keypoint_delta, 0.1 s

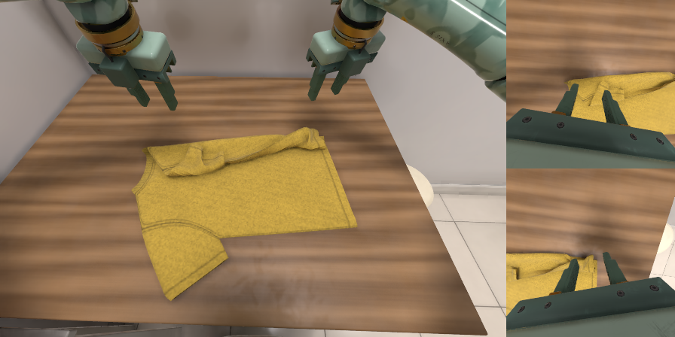R 151 270 395, -3 98 21, 94 -4 34, 45. L -177 248 332, 0 98 22, 99 3 -17, 45. Base. Head 0 54. Camera 424, 0 81 58, 100 0 0

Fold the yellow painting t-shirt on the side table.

R500501497500501487492499506 L502503498502501486507499506 B500500500
